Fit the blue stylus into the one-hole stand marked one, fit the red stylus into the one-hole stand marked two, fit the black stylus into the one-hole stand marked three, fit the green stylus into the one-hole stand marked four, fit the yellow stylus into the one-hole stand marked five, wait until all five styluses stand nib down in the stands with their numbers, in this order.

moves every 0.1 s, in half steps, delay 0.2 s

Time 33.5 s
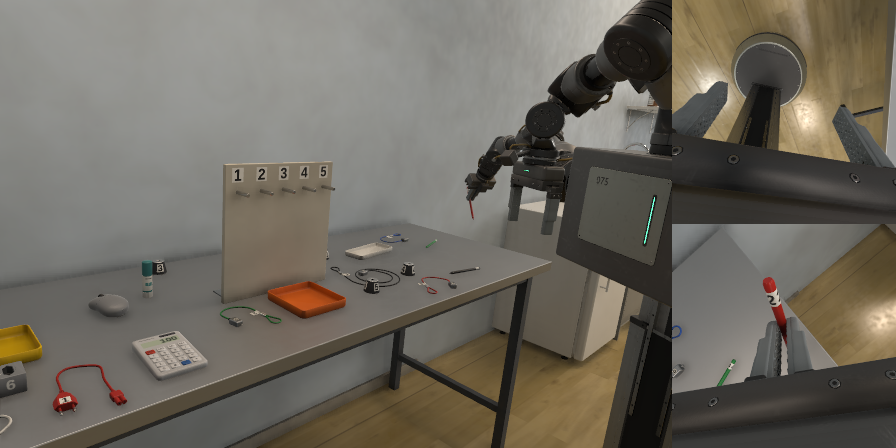C513 R641583753484580559597500525008e665508652 L600554495500600500479500598110e608467433

B532501547
R485498494 B540502557
R493496495 L494502493 B545503564
B549503570
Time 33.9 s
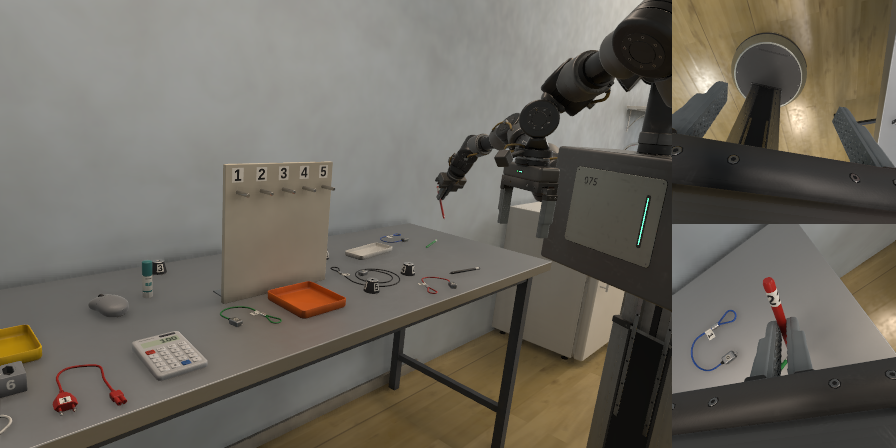C513 R603583745478580556593500536008e643508648 L590554484500600500468500595110e606467425

R501496496 B551503571
R501496498502498501500 B550503571
L501500496 B548503568
B543503561
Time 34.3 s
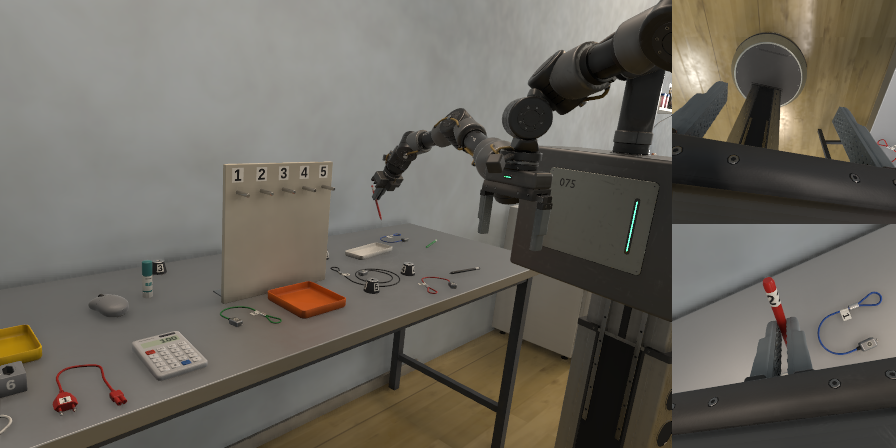C513 R532583716467580550583500555008e593508631 L576554458500600500449500586110e603467405

B537502552
R506498500 L506498502 B528501539
R510498506 B520501527
B509501514
